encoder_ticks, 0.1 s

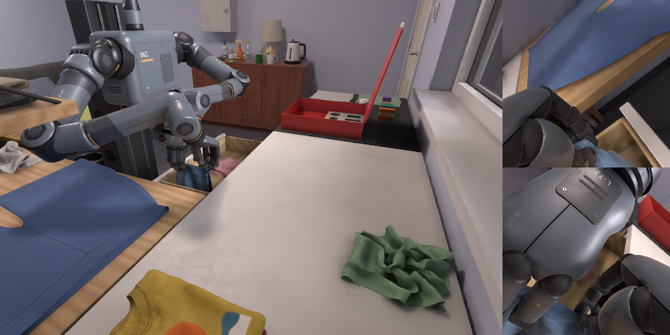R joints 4 55 -10 127 86 -81 -48, 421 -204 786, 0 1 -100, 4 100 1, 0, tips 18 48 119, 25 60 124, 6 56 124, -13 53 121. L joints 59 20 -79 114 53 -56 13, 327 -206 777, -2 -1 -100, 3 100 -1, 0, tips 17 -47 120, 25 -62 125, 6 -60 123, -13 -56 121. Torso joints 553. Base. Camera 849 -876 1199, -33 82 -47, 93 37 0
2091,2674,1930,3491,3031,1127,1498,0,18,48,119,25,60,124,6,56,124,-13,53,121,2715,2278,1149,3344,2649,1411,2194,0,17,-47,120,25,-62,125,6,-60,123,-13,-56,121,553,0,0,2048

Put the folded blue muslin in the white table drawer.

2092,2670,1920,3492,3022,1132,1500,0,22,71,106,23,40,116,6,47,120,-13,53,121,2709,2286,1146,3349,2646,1414,2191,0,22,-70,107,23,-41,116,6,-52,120,-14,-57,121,553,0,0,2048
